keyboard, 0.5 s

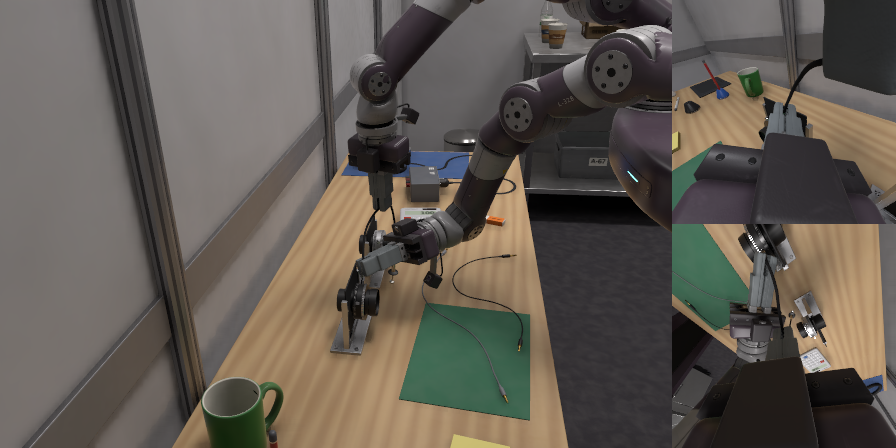R 60 421 964, 5 100 9, -83 -1 55, 3. L 26 508 890, -85 10 -52, -47 32 82, 6. Base. Camera 632, -2 43 90, 100 5 0

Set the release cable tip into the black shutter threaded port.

R> d3 f3 w2 x3 L> d4 f3 w2 x6
